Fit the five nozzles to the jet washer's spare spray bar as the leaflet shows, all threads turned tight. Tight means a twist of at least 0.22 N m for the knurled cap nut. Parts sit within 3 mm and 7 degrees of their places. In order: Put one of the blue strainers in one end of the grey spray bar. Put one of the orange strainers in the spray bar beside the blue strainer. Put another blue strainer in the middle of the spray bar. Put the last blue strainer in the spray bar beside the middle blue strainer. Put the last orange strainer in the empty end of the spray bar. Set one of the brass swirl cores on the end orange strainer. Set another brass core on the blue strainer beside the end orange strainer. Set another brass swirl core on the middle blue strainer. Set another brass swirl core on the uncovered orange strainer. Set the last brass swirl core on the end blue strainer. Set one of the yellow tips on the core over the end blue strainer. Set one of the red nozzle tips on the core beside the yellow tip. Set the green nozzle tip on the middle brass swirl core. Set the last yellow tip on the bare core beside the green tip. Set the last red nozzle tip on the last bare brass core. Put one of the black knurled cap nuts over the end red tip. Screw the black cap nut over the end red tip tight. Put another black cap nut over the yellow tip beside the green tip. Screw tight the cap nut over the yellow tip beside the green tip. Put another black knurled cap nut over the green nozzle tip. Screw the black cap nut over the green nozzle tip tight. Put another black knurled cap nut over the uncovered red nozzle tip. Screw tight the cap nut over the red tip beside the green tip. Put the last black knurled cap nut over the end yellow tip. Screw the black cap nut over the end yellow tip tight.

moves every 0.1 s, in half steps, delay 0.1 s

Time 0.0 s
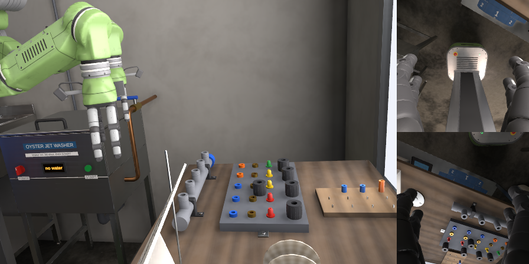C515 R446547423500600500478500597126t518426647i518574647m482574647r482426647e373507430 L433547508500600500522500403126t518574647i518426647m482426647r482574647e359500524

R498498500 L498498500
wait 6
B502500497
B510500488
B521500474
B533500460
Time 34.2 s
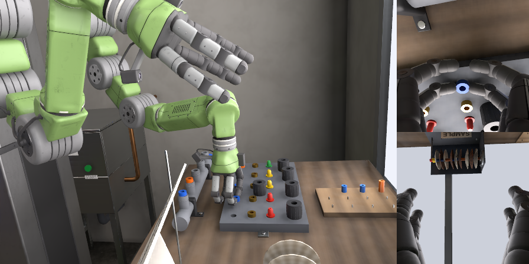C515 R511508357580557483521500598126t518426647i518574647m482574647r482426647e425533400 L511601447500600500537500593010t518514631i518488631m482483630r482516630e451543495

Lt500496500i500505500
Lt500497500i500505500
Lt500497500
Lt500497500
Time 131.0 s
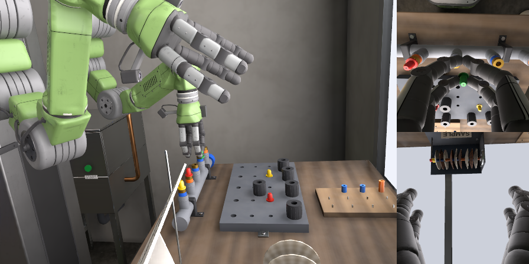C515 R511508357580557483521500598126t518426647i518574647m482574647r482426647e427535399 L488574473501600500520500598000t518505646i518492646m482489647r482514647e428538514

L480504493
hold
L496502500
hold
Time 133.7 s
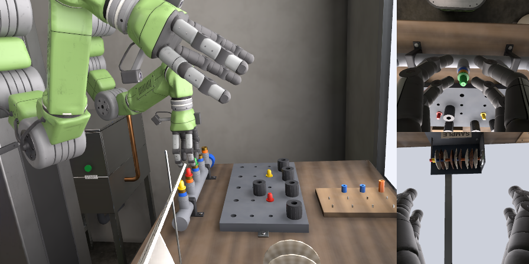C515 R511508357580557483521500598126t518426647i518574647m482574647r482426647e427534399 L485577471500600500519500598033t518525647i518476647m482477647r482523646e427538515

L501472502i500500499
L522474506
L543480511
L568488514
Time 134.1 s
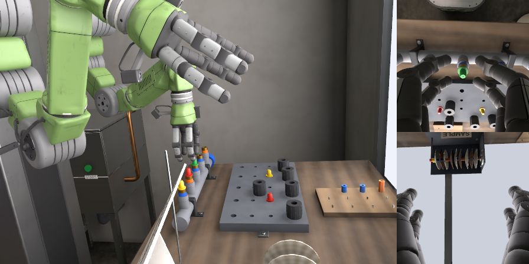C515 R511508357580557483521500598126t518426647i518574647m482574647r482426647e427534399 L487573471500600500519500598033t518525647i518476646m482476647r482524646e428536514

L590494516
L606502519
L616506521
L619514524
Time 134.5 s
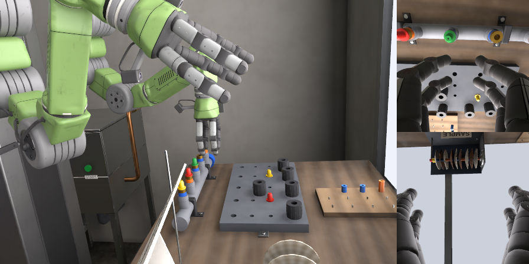C515 R511508357580557483521500598126t518426647i518574647m482574647r482426647e427534399 L508572475499600500519500598033t518525647i518476646m482475647r482524646e446533507

L619522524
L607532521
L588540517
L563546512
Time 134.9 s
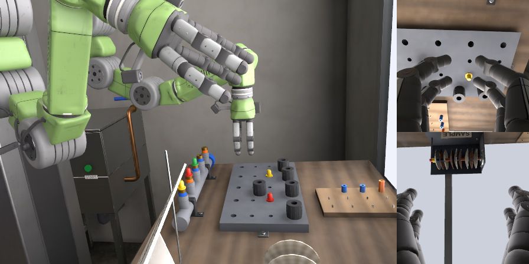C515 R511509357580557483521500598126t518426647i518574647m482574647r482426647e427534399 L532578479498600500519500598033t518525647i518476646m482475647r482524646e464531504

L540546508
L519536503
L505524502
hold
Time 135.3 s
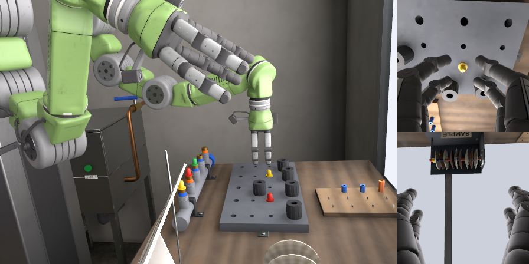C515 R511508357580557483521500598126t518426647i518574647m482574647r482426647e427534399 L540586480499600500519500598033t518525647i518476646m482475647r482524646e468532504

L498504501
hold
hold
Re507506495 L499510503t500497500i500502501m500503500r500498501e500514500
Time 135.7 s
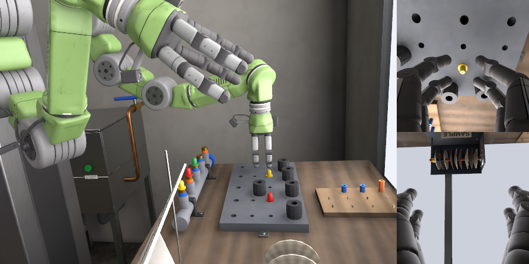C515 R511508357580557483521500598126t518426647i518574647m482574647r482426647e427534399 L540587480500600500519500598033t518525647i518476646m482475647r482524646e467532504

L497522503t500495500i500504501m500505500r500496501e498518501
L496528501t500495500i500504500r500495500e498512501
L498526501499502498500t500495500i500506500m500505500r500494500
L498524501t500495500i500506500m500505500r500494500
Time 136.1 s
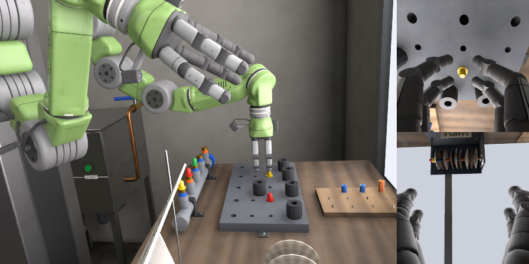C515 R511508357580557483521500598126t518426647i518574647m482574647r482426647e428535398 L540592480500600500519500598025t518520647i518479647m482480647r482520647e467535504

L497518503t500495500i500505500m500505500r500494500
L499510503t500495500i500506500m500505500r500494500
L498508501t500495500i500506500m500505500r500494500
Lt500495500i500506500m500505500r500494500
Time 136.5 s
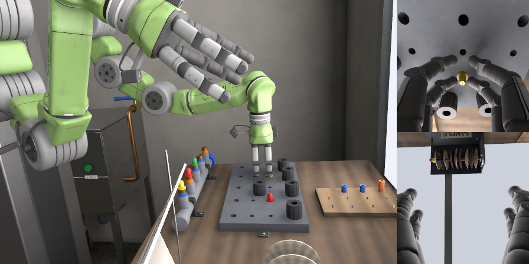C515 R511508357580557483521500598126t518426647i518574647m482574647r482426647e428535398 L540596481500600500520500598011t518513647i518486647m482486647r482513647e466536505

Lt500495500i500506500m500501500r500499500
Lt500495500i500506500m500500499r500499499
Lt500495500i500506500
Lt500498498i500504497m500507498r500492497
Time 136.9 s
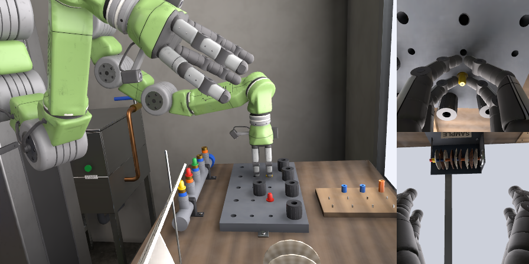C515 R511508357580557483521500598126t518426647i518574647m482574647r482426647e428535398 L540596480501600500520500598000t518507647i518492647m482486647r482513647e466536505

Lt500495497i500508495m500512496r500487495
Lt500499498i500503497m500507498r500492497
Lr500493498
hold
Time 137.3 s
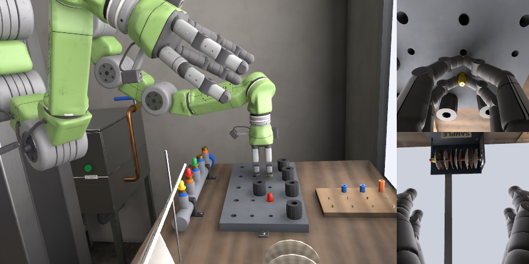C515 R511508357580557483521500598126t518426647i518574647m482574647r482426647e428535398 L540596480501600500520500598000t518507646i518494646m482487647r482511647e466536505

Li500503499
hold
hold
L499496503
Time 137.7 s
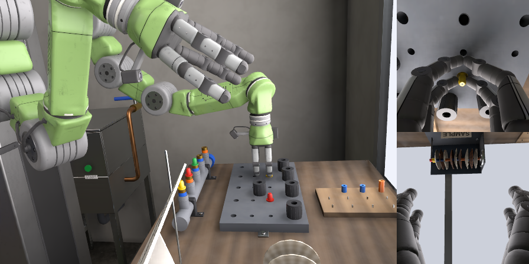C515 R511508357580557483521500598126t518426647i518574647m482574647r482426647e428535398 L540596480501600500520500598000t518507646i518494646m482487647r482512647e466536505

L499492503
L498486501
L498482501
L496474501
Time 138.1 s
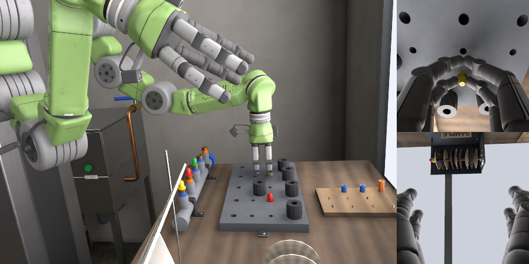C515 R511508357580557483521500598126t518426647i518574647m482574647r482426647e428535398 L540594480501600500520500598000t518507646i518494646m482487647r482512647e466536505

L496466501
L489454504
L477446507
L451446511
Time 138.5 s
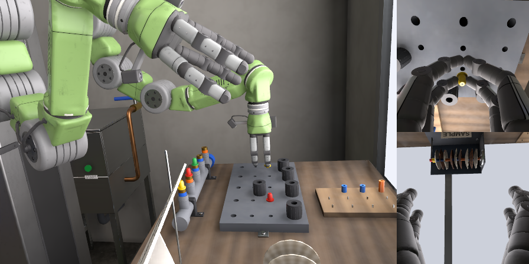C515 R511509357580557483521500598126t518426647i518574647m482574647r482426647e428535398 L538585481501600500520500598000t518507646i518494646m482487647r482512647e465534505

L426450514
L404458518
L393468523
L387478523
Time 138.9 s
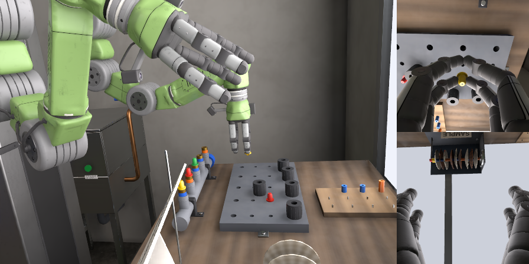C515 R511508357580557483521500598126t518426647i518574647m482574647r482426647e428535398 L523576484502600499520500598000t518507646i518494646m482487647r482512647e454536508

L387484523
L397492521
L408498519
L425502517
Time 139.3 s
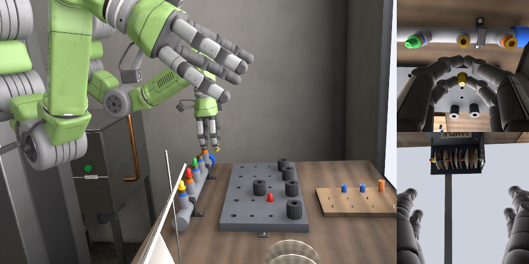C515 R511508357580557483521500598126t518426647i518574647m482574647r482426647e428535398 L498573489502600499520500598000t518507646i518494646m482487647r482512647e430537516

L442504512
L462504508
L479506506
L491504504
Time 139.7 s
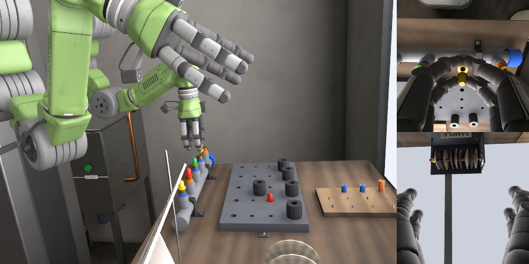C515 R511508357580557483521500598126t518426647i518574647m482574647r482426647e428535398 L490574491501600500520500598000t518507646i518494646m482487647r482512647e422538519

hold
L498500501
hold
hold
L497502503
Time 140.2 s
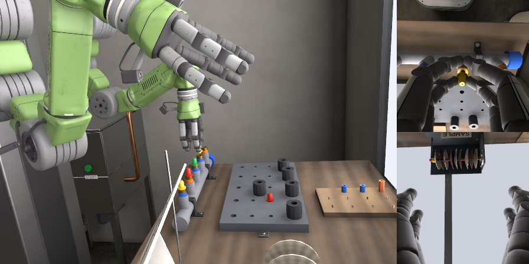C515 R511508357580557483521500598126t518426647i518574647m482574647r482426647e428535398 L489574491501600500520500598000t518507646i518494646m482487647r482512647e422538519

L497504503
L497506503
L498506501e500496500
L498506501e498492501
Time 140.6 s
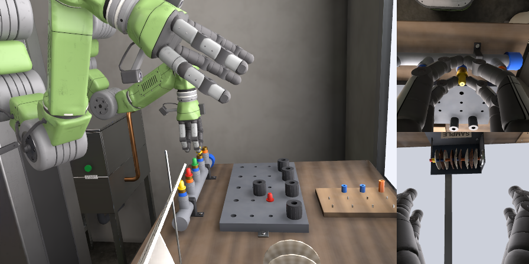C515 R511508357580557483521500598126t518426647i518574647m482574647r482426647e428535398 L489575491501600500520500598000t518507646i518494646m482487647r482512647e422539519

Re501498502 L498508501e496494501
L498508501
L498506501
hold
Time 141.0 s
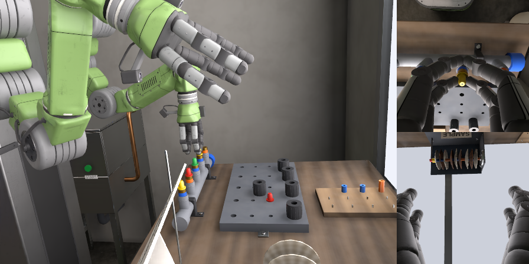C515 R511509357580557483521500598126t518426647i518574647m482574647r482426647e427535399 L489577491500600500520500598000t518507646i518494646m482487647r482512647e421538519

hold
hold
Lt500499500i500501500m500505499r500494498
L498500501500498500500t500507501i500493501m500498500r500502499
Lt500514501i500485501m500491500r500510499
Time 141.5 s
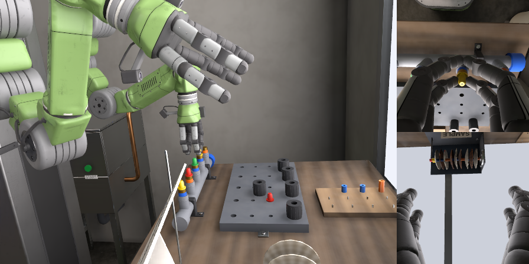C515 R511508357580557483521500598126t518426647i518574647m482574647r482426647e427535399 L489577491501600500519500598000t518509646i518492646m482486647r482512647e421538519

L499498503500500500500t500516501i500483501m500489500r500512500
L499496503t500510500i500488500m500491500r500511500
L498490501r500506500
L498480501r500502500
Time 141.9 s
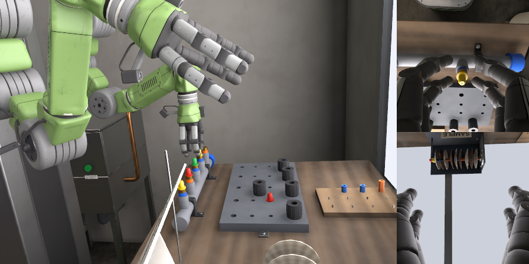C515 R511508357580557483521500598126t518426647i518574647m482574647r482426647e427535399 L489577491500600500519500598031t518524647i518477647m482477647r482523647e421538519

L502472499500498500500
L513478484500488500500
L529486465500474500500
L547494445500460500500
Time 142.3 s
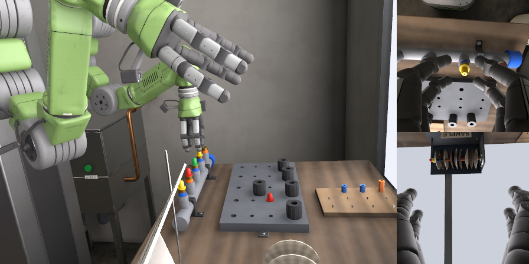C515 R511508358580557483521500598126t518426647i518574647m482574647r482426647e427535399 L491572488501600500513500599032t518524647i518476646m482476647r482524647e423535518

L559498432498452501500
L569502419497448499500
L577504412499446498500
L580506409499446498500
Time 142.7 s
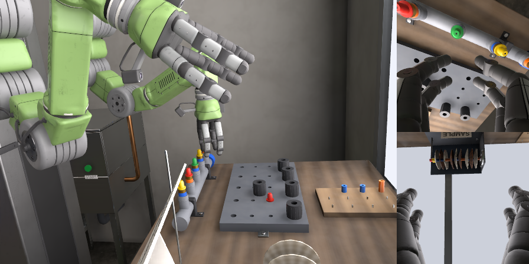C515 R511508357580557483521500598126t518426647i518574647m482574647r482426647e427535399 L505573473500600500478500598032t518524647i518476646m482476647r482524647e439536510

L579508407497446499500
L578514407497446499500
L577520412499446496500
L571526418499448496500
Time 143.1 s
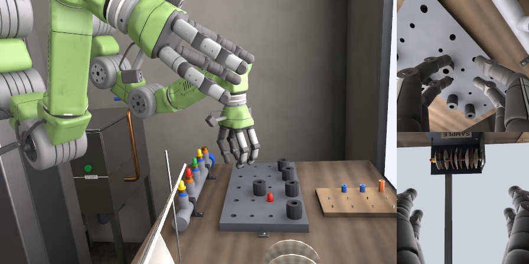C515 R511508357580557483521500598126t518426647i518574647m482574647r482426647e427535399 L522576453499600501442498581032t518524647i518476646m482475647r482524647e459536495

L562530428497448497500
L546536448497446497500
L529538465497448497500
L515532483497458497500
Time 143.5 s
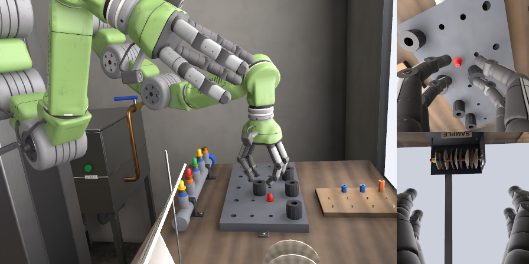C515 R511509357580557483521500598126t518426647i518574647m482574647r482426647e427535399 L534584438499600501413498549032t518524647i518476646m482475647r482524647e472527483

L507522495497468497500
L501512502
L499504503499494498500
hold
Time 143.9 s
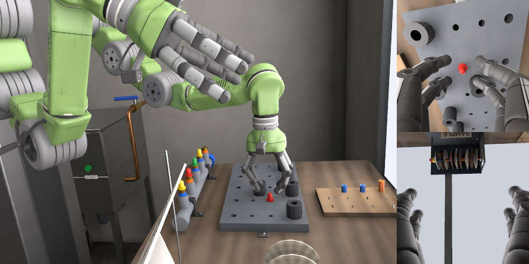C515 R511508357580557483521500598126t518426647i518574647m482574647r482426647e427535399 L535587437500600500407500536032t518524647i518476646m482475647r482524647e473527482

hold
L498510501t500497500i500502500m500503500r500497500
L496520501497502499500t500495500i500505500m500506500r500495500
L497526503t500495500r500495500
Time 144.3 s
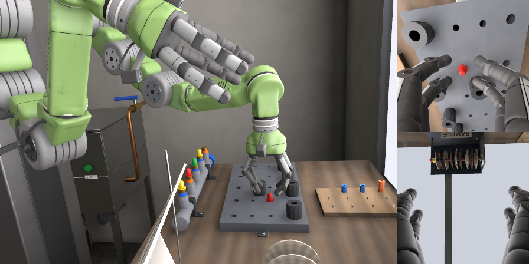C515 R511509357580557483521500598126t518426647i518574647m482574647r482426647e427535399 L535589437500600501407500536030t518522647i518477646m482477647r482523647e473527482

L497528503t500495500i500505500m500506500r500495500
L499524503t500495500i500505500m500506500r500495500
L499518503500500500500t500495500i500505500m500506500r500495500
L499510503t500495500i500505500m500506500r500495500
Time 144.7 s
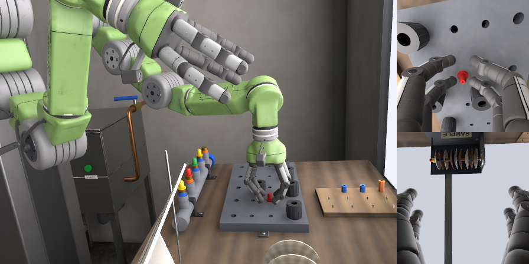C515 R511508357580557483521500598126t518426647i518574647m482574647r482426647e427535399 L535595437500600500407500537015t518515647i518483646m482485647r482516647e472527482

L497506503t500495500i500505500m500506500r500495500
Lt500495500i500505500m500506500r500495500
Lt500495500i500505500m500501499r500500499
Lt500495500i500505500r500500499
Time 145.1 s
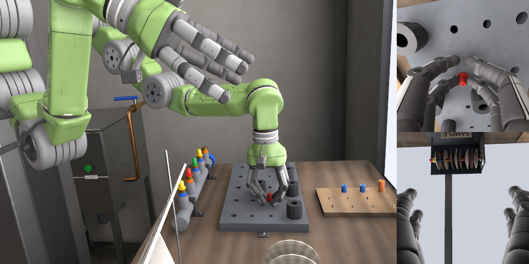C515 R511508357580557483521500598126t518426647i518574647m482574647r482426647e427535399 L535596437500600500407500536003t518508647i518489647m482488648r482514647e472527482

Lt500496500i500505500
Lt500497500i500505500
Lt500498498i500504498m500505498r500496498
Lt500497498i500504497m500506498r500494498
hold
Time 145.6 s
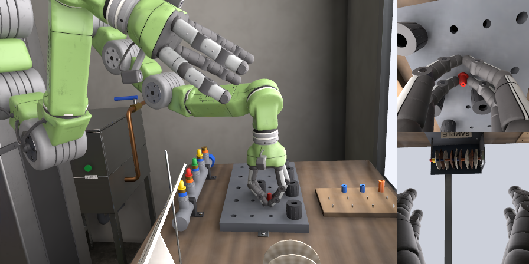C515 R511509357580557483521500598126t518426647i518574647m482574647r482426647e427535399 L535596437500600500407500537000t519506647i518493647m482488646r482514646e472527482

hold
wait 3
L499496503
L499492503
L498486501
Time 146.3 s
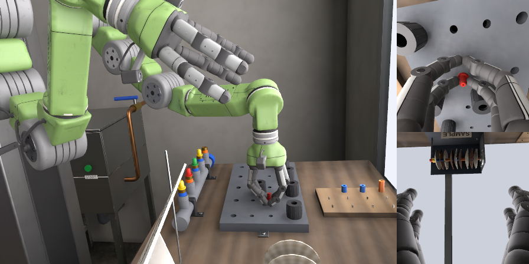C515 R511508357580557483521500598126t518426647i518574647m482574647r482426647e427535399 L535596437500600500407500537000t518505646i518492646m482489646r482513646e472527482

L496482501
L497474503
L498464505
L494454511
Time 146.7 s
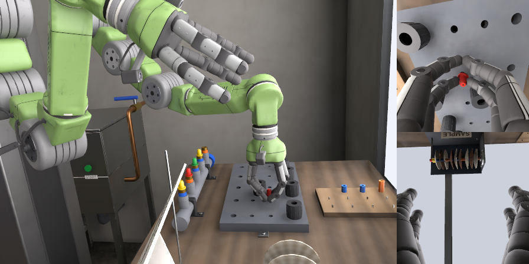C515 R511509357580557483521500598126t518426647i518574647m482574647r482426647e427535399 L535591437500600500407500537000t518505646i518492646m482489646r482513646e472528483

L485448523
L471448548
L459450570
L448458587
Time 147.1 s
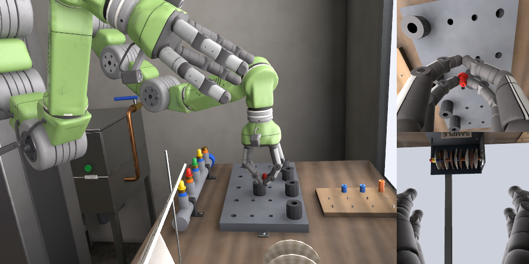C515 R511509357580557483521500598126t518426647i518574647m482574647r482426647e427535399 L531581444501600499407501537000t518505646i518492646m482489646r482513646e467534489

L444466597
L439476601
L439482601
L439486603
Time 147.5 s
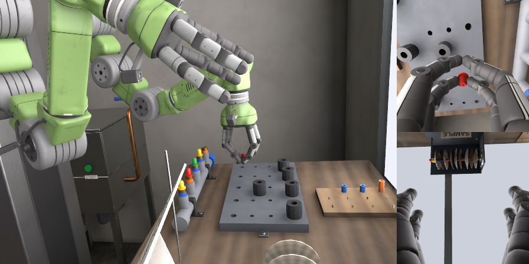C515 R511508357580557483521500598126t518426647i518574647m482574647r482426647e427535399 L520574464501600499407502536000t518505646i518492646m482489646r482513646e454540501

L439490603
L438496606
L438498604
L443502595
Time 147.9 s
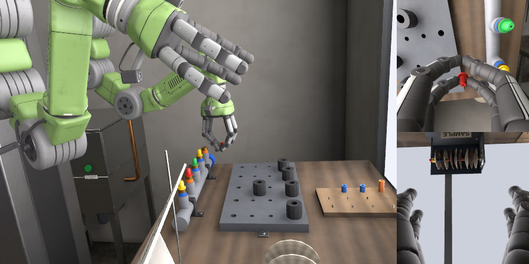C515 R511508357580557483521500598126t518426647i518574647m482574647r482426647e427535398 L507572485501600499407502536000t518505646i518492646m482489646r482513646e438538513

L451504584
L462508567
L470508550
L479510534
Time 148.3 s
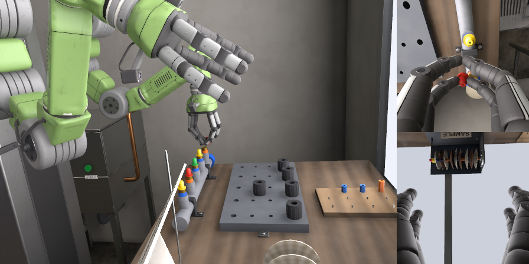C515 R511508358580557483521500598126t518426647i518574647m482574647r482426647e427535398 L498573501501600499407501536000t518505646i518492646m482489646r482513646e427539518

L488508520
L495506509
hold
hold
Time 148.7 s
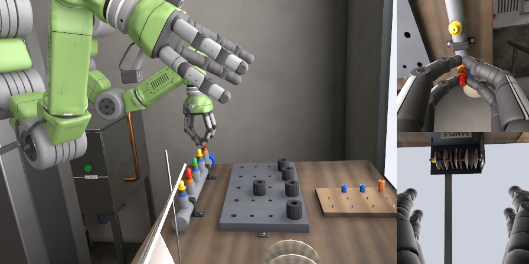C515 R511508357580557483521500598126t518426647i518574647m482574647r482426647e427535398 L496574505500600499407500537000t518505646i518492646m482489646r482513646e425539519

hold
L498502501
L500504500t500498499
L501506502
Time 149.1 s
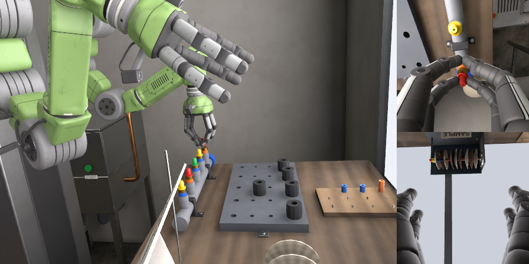C515 R511508357580557483521500598126t518426647i518574647m482574647r482426647e427535399 L496575505500600500407500537000t518505646i518492646m482489646r482513646e425540519

L501506502e500500500
L498508501e498498501
L498508501e498498501
L498508501e498500501
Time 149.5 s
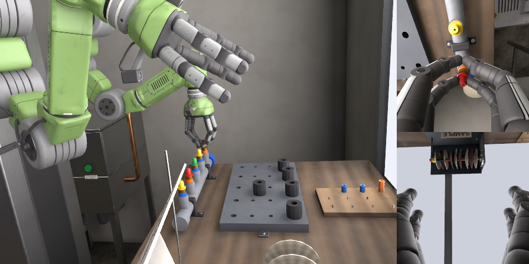C515 R511508357580557483521500598126t518426647i518574647m482574647r482426647e427534399 L496577505500600500407500536000t518505646i518492646m482489646r482513646e425540519

L498506501e500500500
Le500500500
hold
hold
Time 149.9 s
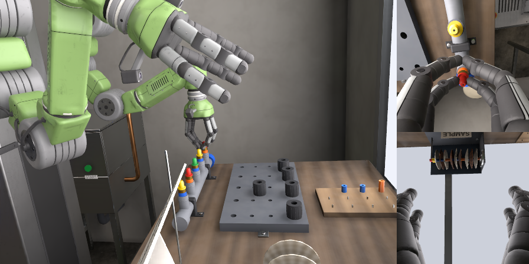C515 R511508357580557483521500598126t518426647i518574647m482574647r482426647e427534399 L496577505500600500407500536000t518505646i518492646m482489646r482513646e424540519

Lt500499499i500503499r500496499
Lt500506500i500495500m500498499r500502499
Lt500517501i500485501m500488500r500510500
Lt500520501i500480501m500484501r500514501
L498496501t500516501m500486501r500512501
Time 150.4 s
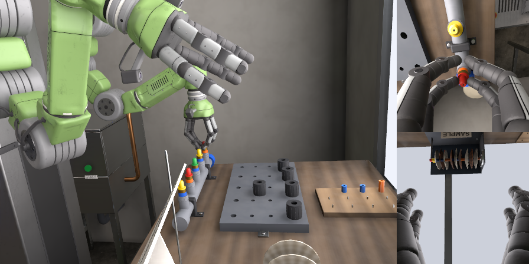C515 R511508357580557483521500598126t518426647i518574647m482574647r482426647e427534399 L496577505500600500407500537017t518517647i518484646m482482646r482519646e424540519

L498490501t500508500
L499480503
L501472502500502500500
L517474495500512500500
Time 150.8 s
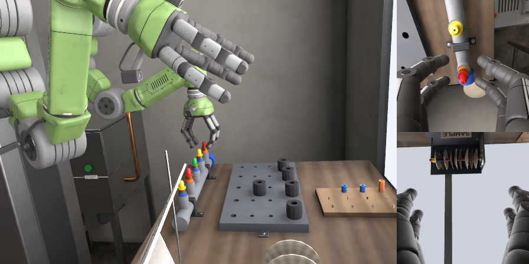C515 R511508357580557483521500598126t518426647i518574647m482574647r482426647e427534399 L496575505500600500407500537040t518528647i518472647m482472647r482528647e425537519

L539480489500526500500
L563488486500540500500
L581492481500548500500
L594496476499552498500
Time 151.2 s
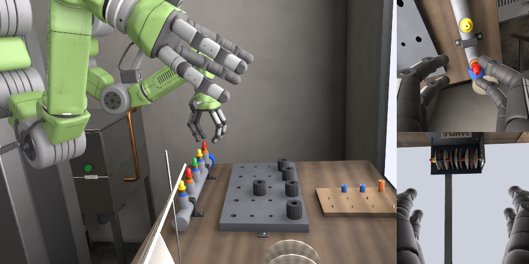C515 R511508357580557483521500598126t518426647i518574647m482574647r482426647e427534399 L506571502500600500417500556041t518529647i518472647m482472647r482528647e437533516

L604500474499554498500
L609506472499554498500
L609510472499554498500
L609516472499554496500
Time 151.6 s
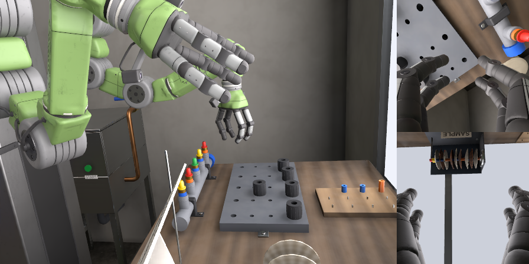C515 R511508357580557483521500598126t518426647i518574647m482574647r482426647e427534399 L526572497499600500441499581041t518529647i518472647m482472647r482528647e454530512

L606520474499554496500
L596528477499552496500
L583534481499552496500
L559538486499554496500
